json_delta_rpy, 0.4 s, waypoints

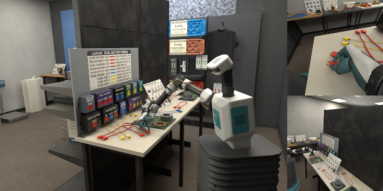R 496 -301 883, -33 55 -77, 86 50 -1, 3, tips 15 33 124, 16 58 124, 6 44 70, -10 41 62, -22 40 56. Base. Camera 594 1137 1453, -5 -98 -21, -100 6 -2

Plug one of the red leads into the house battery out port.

{"arm": {"position": {"x": -0.1, "y": -0.1, "z": 26.3}, "grip": 0.00, "thumb": {"thumb_x": 0.8, "thumb_y": 11.1, "thumb_z": -3.0}, "index": {"index_x": 1.0, "index_y": -8.6, "index_z": -2.9}, "middle": {"middle_x": 0.0, "middle_y": 0.0, "middle_z": -3.9}, "ring": {"ring_x": 0.0, "ring_y": 0.9, "ring_z": -3.8}, "little": {"little_x": 0.8, "little_y": 1.0, "little_z": -2.7}}, "base": {"forward": 0.1, "left": 0.2, "turn_left": 0.0}}
